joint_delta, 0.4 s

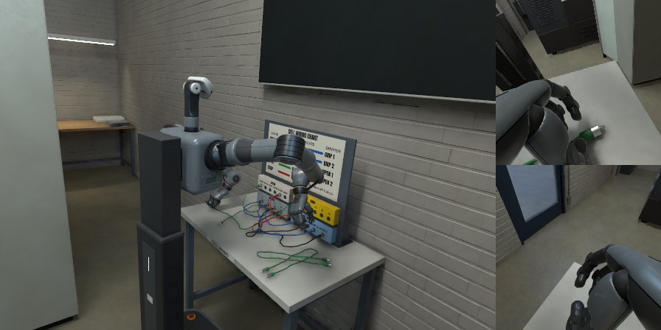R joints 92 113 -118 119 -100 95 32, 288 -490 227, 18 -48 -86, -98 -3 -19, 8, tips 17 29 108, 25 64 109, 6 44 75, -13 40 66. L joints 76 45 -123 70 -62 77 37, 420 273 25, 1 32 -95, 100 6 3, 14, tips 17 -25 108, 26 -67 109, 6 -44 75, -13 -40 66. Torso joints 746. Base. Camera -748 -1085 807, 70 65 -27, 69 -72 6

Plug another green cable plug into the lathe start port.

R500499500500500500501501t500500500i500500500m500500500r500500500 L465471500448499487482499t500500500i500500500m500500500r500500500 B500500500
